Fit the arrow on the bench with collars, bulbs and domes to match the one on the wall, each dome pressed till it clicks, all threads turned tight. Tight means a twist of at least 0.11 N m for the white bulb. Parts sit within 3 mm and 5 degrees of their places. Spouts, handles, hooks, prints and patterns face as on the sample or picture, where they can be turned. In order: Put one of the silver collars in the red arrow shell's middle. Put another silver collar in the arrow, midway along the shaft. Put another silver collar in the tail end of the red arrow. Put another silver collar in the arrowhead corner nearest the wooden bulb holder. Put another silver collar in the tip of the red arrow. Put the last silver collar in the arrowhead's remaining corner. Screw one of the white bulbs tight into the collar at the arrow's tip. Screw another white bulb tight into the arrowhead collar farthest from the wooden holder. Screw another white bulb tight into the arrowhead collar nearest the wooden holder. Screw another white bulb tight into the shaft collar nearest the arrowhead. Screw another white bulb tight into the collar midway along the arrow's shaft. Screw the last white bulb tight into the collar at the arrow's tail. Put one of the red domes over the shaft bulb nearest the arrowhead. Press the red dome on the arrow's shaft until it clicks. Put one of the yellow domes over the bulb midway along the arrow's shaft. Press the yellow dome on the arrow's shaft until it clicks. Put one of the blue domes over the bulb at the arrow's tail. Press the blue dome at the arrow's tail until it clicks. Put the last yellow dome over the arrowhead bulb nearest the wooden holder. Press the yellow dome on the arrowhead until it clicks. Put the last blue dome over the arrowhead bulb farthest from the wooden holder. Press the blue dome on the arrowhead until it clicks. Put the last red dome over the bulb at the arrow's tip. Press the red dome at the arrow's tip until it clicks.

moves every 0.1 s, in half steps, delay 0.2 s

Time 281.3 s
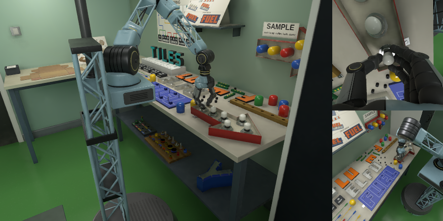C525 R554639576500600500400500491026t500476677i530514676m500525679r470513675e484487616

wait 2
Rt500508497m500492498
Rt500501500m500499500
Rt500499500m500501500
Ri500501500r500501501
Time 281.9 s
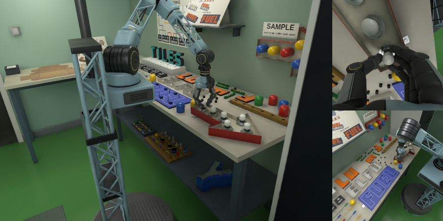C525 R554639576500600500400500497027t500476677i530514676m500526679r470514676e484488617

Rt500500499i500502500m500501499r500502500
Rt500500499
Rt500497499i500505500m500504500r500505500
Rt500493499i500511501m500507500r500511501
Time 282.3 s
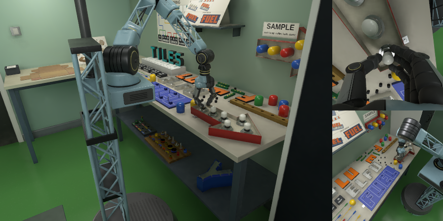C525 R554638576500600500400500497030t500473677i530515676m500527679r470515676e483487616

Rt500492499i500513502m500507500r500514502
Rt500495500i500511502m500503500
Rt500498500m500500499r500507501
Rm500498499
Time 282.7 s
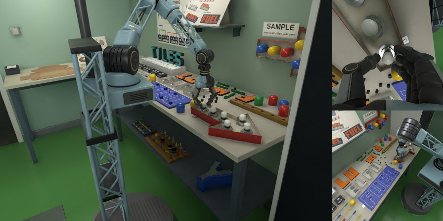C525 R554638576500600500400500497044t500467676i530527678m500534679r470528677e483487616

Ri500502500
Rm500499500
R500500500500496500500m500499500
R500500500500480500500
R500500500500460500500
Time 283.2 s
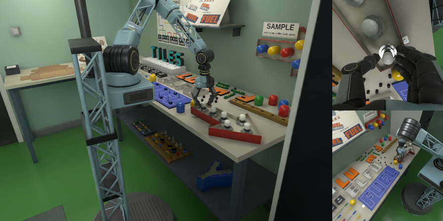C525 R554638576500600500400500497042t500466676i530531678m500532678r470530678e483487616

R499500498500436500500e511484484
R499500498500420500500
R500498500500412500500
R500498500500412500500e516476473
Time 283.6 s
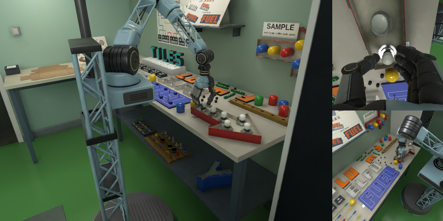C525 R553638576500600500407500463042t500466676i530531678m500531678r470530678e485485614

R501498498500412500500
R500500500500412500500
R500500500500412500500
R500500500500410500500e519478470
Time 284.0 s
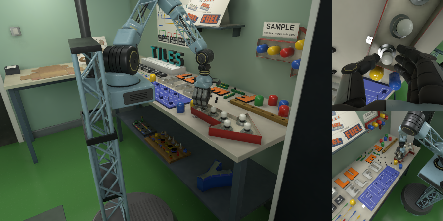C525 R553638576500600500456500410042t500466676i530531678m500531678r470530678e489478607

R500498500499408502500
R500500500499408502500
R501500498500406500500
R501500498500404500500e524474459
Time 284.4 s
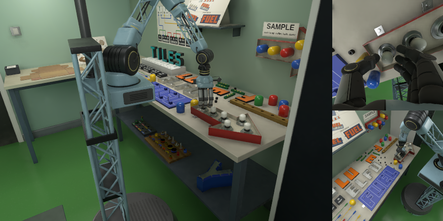C525 R553638576500600500521500402042t500466676i530531678m500531678r470530678e494473599

R500498500500402500500
R499500502500402500500
R500500500500398500500e527480454
R499498498499396502500
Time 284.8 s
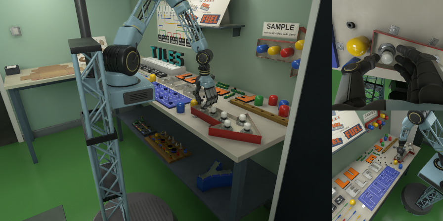C525 R554638576500600500575499434042t500466676i530531678m500531678r470530678e498469593

R498498499499394502500
R500500500501392502500
R501500498502390501500
R502500501500390500500e525488453
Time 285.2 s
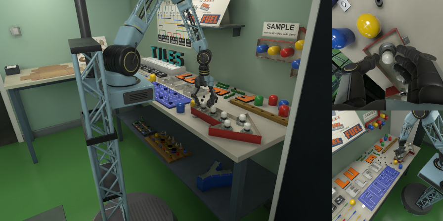C525 R553638576500600499600500505042t500466676i530531678m500531678r470530678e504465582

R500500500500390500500
R499500502499390502500
R501498498499390502500e522492458
R500498500500390500500
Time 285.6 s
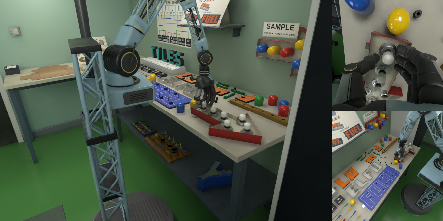C525 R553638576500600500557500582042t500466676i530531678m500531678r470530678e511462569

R498500501502392501500
R500502500502392501500
R502500499500390500500e520500464
R500500500500390500500
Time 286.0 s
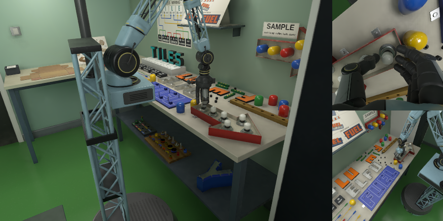C525 R553638576500600500480500598042t500466676i530531678m500531678r470530678e516461560

R498500501500390500500
R501500498500390500500
R501500498500392500500e520502464
R500500500500394500500
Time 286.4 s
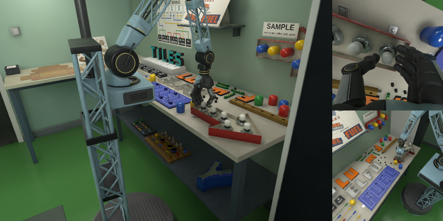C525 R553638576500600500420500560042t500466676i530531678m500531678r470530678e519460554

R499500502500414500500
R500500500500444500500
R498500499500472500500
hold
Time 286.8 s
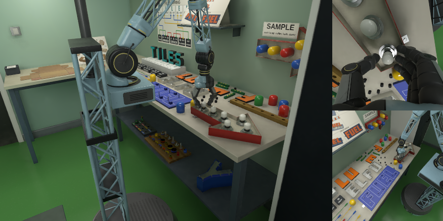C525 R554638576500600500400500496042t500466676i530531678m500531678r470530678e523461547

hold
hold
Rt500503500i500497500m500497500r500498500
Rt500507500i500494500m500494500r500494500
Rt500510500i500491500m500491500r500491500
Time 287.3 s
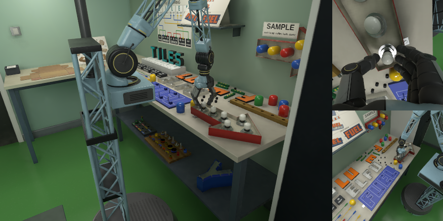C525 R553638576500600500401500488042t500466676i530531678m500531678r470530678e524461545

Rt500511500i500490500m500489500r500490500
Rt500505499i500498500m500498500r500499500
R500500500t500511495i500497498m500495498r500497498
Rt500520491i500494497m500490496r500494497
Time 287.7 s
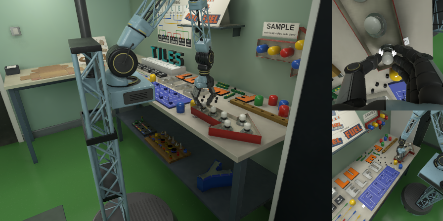C525 R554638576500600500401500488028t500474677i530522678m500525679r470521678e524461545

Rt500522490i500492496m500488495r500492496
R498498499500504500500t500522491i500491498m500485496r500492498
R496498499500518500500m500484495
R496498499500544500500
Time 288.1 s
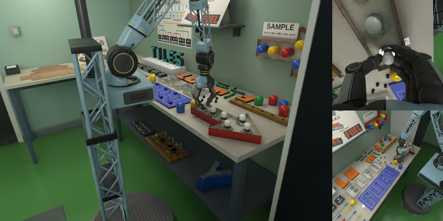C525 R554638576500600500401500489026t500477675i530516675m500526678r470516675e524461545

R494498498500576500500m500482495r500498500e481494532
R494498498500600500500t500521492i500499500r500498500
R496498501500610500500
R496496501500612500500i500499500
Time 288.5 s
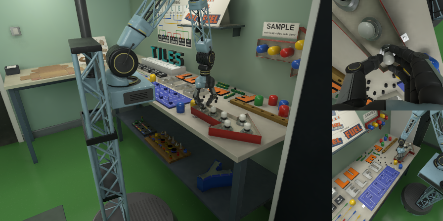C525 R554638576500600500402500519026t500477675i530511674m500526678r470512674e523461548

R496498501498612499500
R497498503498612499500i500498500m500480494r500499500e470498550
R497496503500612500500
R499496504501612498500
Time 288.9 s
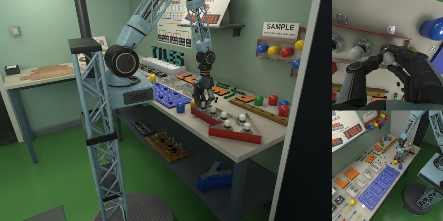C525 R554638575499600500446499584026t500478675i530510674m500527678r470511674e519461556

R499498504499612498500
R501496504498614499500t500519492i500501500e468504556
R503496505498612499500t500518493
R503496503500612500500m500481494r500501500
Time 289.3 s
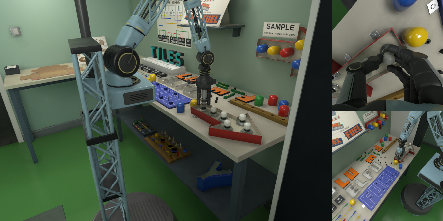C525 R553638575500600500524500597026t500478675i530509674m500527679r470510674e514461564

R504496501501612498500t500517494r500501501
R504496501498612499500i500501501m500482495e466512557
R504496499498612499500
R506496500499612498500t500516494e463518560
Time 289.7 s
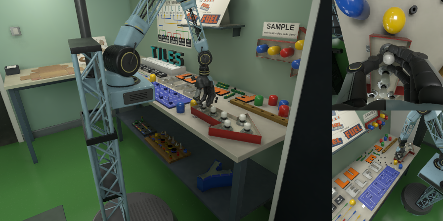C525 R553638576500600501591500541026t500478676i530510674m500527679r470511675e507463577

R505496497501610498500t500515494i500501500m500483495r500501500
R505496497500608500500t500513495i500502500m500484495r500502500
R505496495500606500500i500503501m500485496r500503501e466524555
R505496495498602499500t500512496
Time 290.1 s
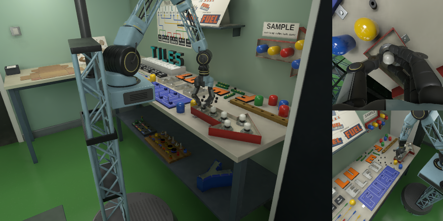C525 R553638576500600501593500463026t500477676i530511675m500526679r470511675e501467587

R504496495498600499500t500515494i500501500
R504496495499600498500t500516494m500485495r500500499
R505496497499598498500
R509496498501596498500m500487496r500499500e474526543
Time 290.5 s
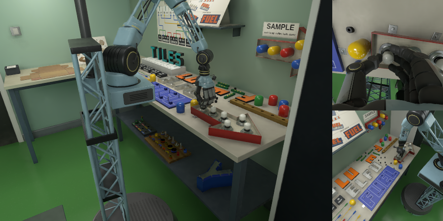C525 R553638576499600500552500415026t500476676i530513676m500525679r470514676e496471596

R513496497501596498500t500517494i500499500
R516496496499596498500t500518493m500489497
R518496495499594498500t500516493m500491497
R517498490499586498500t500514494i500501500m500491497r500501500
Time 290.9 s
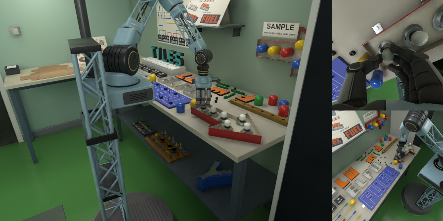C525 R551638576499600500487500401022t500477676i530513675m500522678r470513676e490476604

R516498488499578496500t500512495i500503501m500491497e487524525
R511498484499562498500r500502500e490520522
R511498484499544498500t500513495i500503501r500501500e494516515
R508498486501526498500t500516494i500500499m500488497r500499500
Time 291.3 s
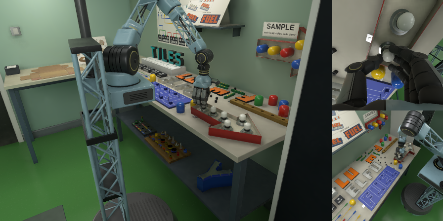C525 R552638578499600500434500425023t500478676i530511675m500524679r470513676e486481610

Rt500517493i500498499m500487496r500498499
R507498483498506499500t500518493r500497499
hold
Rr500499500
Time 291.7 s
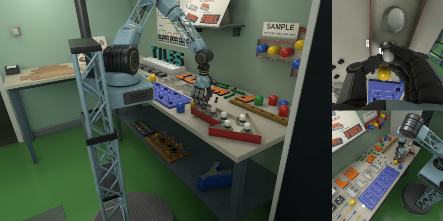C525 R553638578499600501421500439023t500478675i530513675m500524679r470513675e485483612

Rt500515495m500489497
Rt500506498i500499500m500495499
Rt500499500i500501500m500501500
Rr500501500
Ri500502500m500501500r500502500
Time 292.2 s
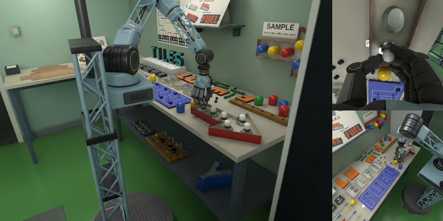C525 R553638578499600500420500439024t500478676i530513675m500525679r470512675e485483612

R502500492t500501499i500502500m500501500
Rt500500499i500503500m500502500r500503500
Rt500496499i500509501m500505500r500509501
Rt500492499i500514502m500507499r500515502
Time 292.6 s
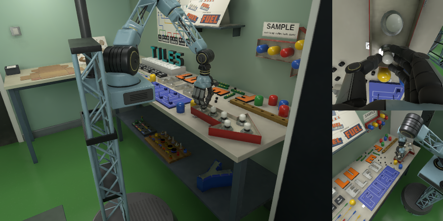C525 R554638576500600500420500441029t500474676i530514675m500526679r470513675e486483612

Rt500491499i500513502r500514502
Rt500494500i500509502m500502499r500510502
Rt500498501i500505501
Rm500499500r500503501
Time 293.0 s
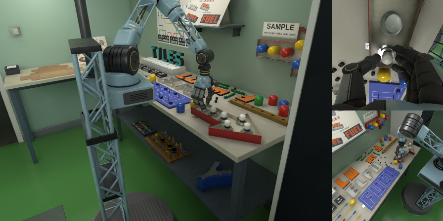C525 R554638576500600500419500441041t500468675i530526677m500532678r470526677e486483612

Rt500501500i500502500
Rt500501500
R500492500
R502480501
R514462504498496499500
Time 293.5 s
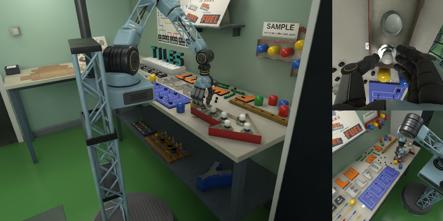C525 R554637576500600500419500441043t500466676i530531678m500532678r470531678e485483612

R531450507499490498500
R558456514497484497500
R584470519495476496500e516520511
R599486523493472496500
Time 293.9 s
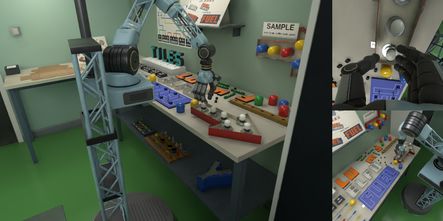C525 R558629577501600499422500437043t500466676i530531678m500532678r470531678e483479611

R603496524493470494500
R606500523494470492500
R606500521494468492500e546538506
R607502525494468492500e546540506
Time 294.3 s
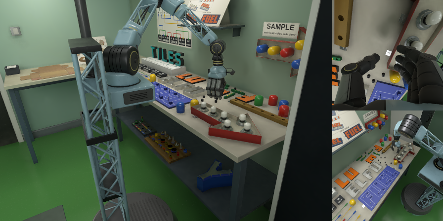C525 R579627582504600495437499422043t500466676i530531678m500532678r470531678e488485613

R605500527496468491500e548536501
R605500525496470491500e549532495
R606500521496470491500e553532490
R608500523497470489500e554530486
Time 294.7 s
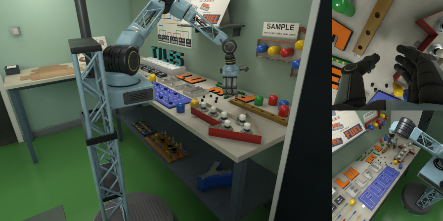C525 R601627587511599492456498410043t500466676i530531678m500532678r470531678e499493614

R605502525499468489500e554530484
R605500525499468489500
R606500523499470489500
R606500523499470489500
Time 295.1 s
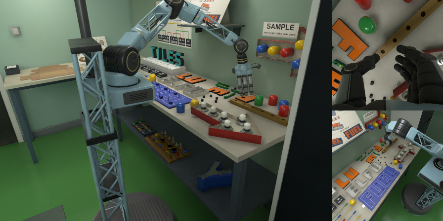C525 R624627592519598493478497403043t500466676i530531678m500532678r470531678e510501612

R606502521501468490500
R602506522501470488500e561536467
R594516520501474490500e556542470
R572520518502480492500e544538475
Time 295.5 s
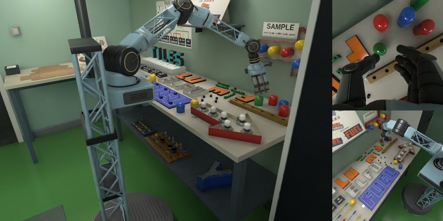C525 R646627597526597496500496400043t500466676i530531678m500532678r470531678e524509606

R549522509504486495500e534532480
R528516504504492495500e520518489
R514510504e510508494
R506506502e505504497
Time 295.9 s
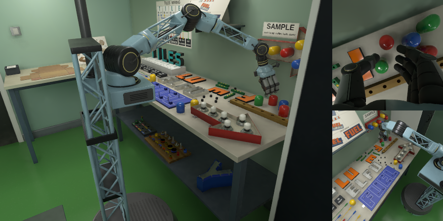C525 R661631600530595500513496401043t500466676i530531678m500532678r470531678e535519600

Re502502499
R502502499
R500500500
hold
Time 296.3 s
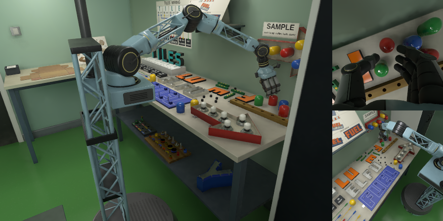C525 R662632600531595501513497401043t500466676i530531678m500532678r470531678e535519600

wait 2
Rt500497500i500503500m500502500r500503500
Rt500494500i500506500m500506500r500507500
Rt500491500i500509500m500509500r500510500
Rt500491500i500509500m500509500r500509500
hold
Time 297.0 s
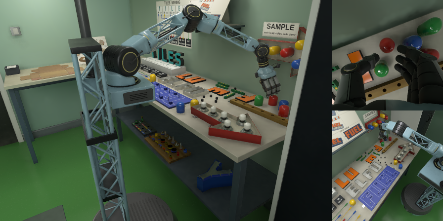C525 R662632600531595501513497401046t500464676i530534678m500534678r470534678e535519600

hold
hold
hold
hold
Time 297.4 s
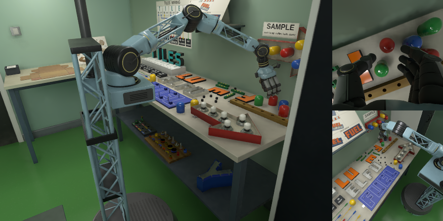C525 R662632600531595501513497401063t500456676i530542678m500542678r470542678e535519600

hold
R512518503
R524534504
R530544504
R530536504500500500500
R524528502
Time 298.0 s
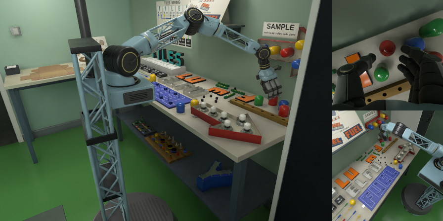C525 R666638601531595501513496401063t500456676i530542678m500542678r470542678e539526598

R518522503
R514516502
R508510500
R506504502
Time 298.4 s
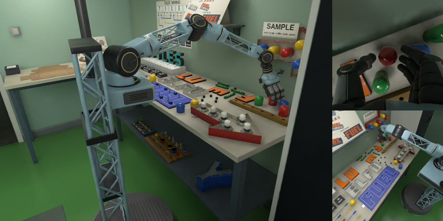C525 R670643602531595501513496401063t500456676i530542678m500542678r470542678e543532596

hold
hold
hold
Rt500504500i500497500m500496500r500496500
Rt500505500i500495500m500495500r500495500
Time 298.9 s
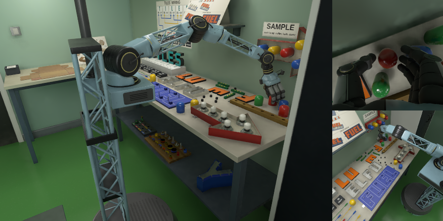C525 R671644602531595501513497401063t500456676i530542678m500542678r470542678e543533596

Rt500505500m500495500r500495500
Rt500505500i500495500m500495500r500495500
Rt500505500i500495500m500495500r500495500
Rt500505500i500495500
Rt500506498i500498499m500497499r500497499
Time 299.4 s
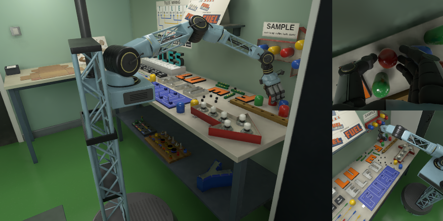C525 R671644602531595501513497401053t500461676i530537678m500537678r470536678e543533596

Rt500514496i500495498m500492498r500494498
Rt500521494i500492498m500488497r500491498
Rt500517495i500494499r500493498
R500494500t500515496i500494499m500483496r500494499
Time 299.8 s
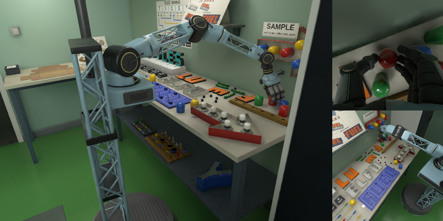C525 R671644602531595501513497401050t500464675i530533677m500537678r470532677e543533596

R500488500t500510498i500497500m500485498
R492478498t500507499i500499500m500487498r500498500
R480468497t500505500i500502501m500488499r500501501
R470460496t500503500i500503501m500490499r500503501
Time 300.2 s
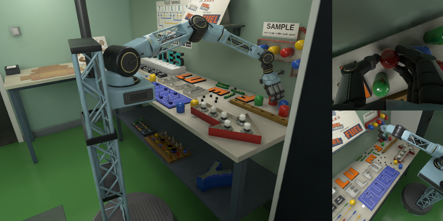C525 R671643602531595501513497401048t500468675i530528676m500539678r470527676e543533596

R464454494t500502500i500503501m500491499r500504501
R468462487499498502500t500501500i500503501m500492499
R479478478499494502500t500501500
R487492455500484500500i500502500r500502500
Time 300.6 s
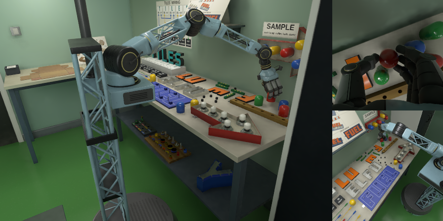C525 R665635601531595501513497401049t500466676i530530677m500538679r470529677e538523598

R484496429500474500500t500501499m500494498e509448461
R473488408500466500500m500495499
R465486401499460502500m500495499
R461486400499456502500t500506499i500499500m500493499r500499500
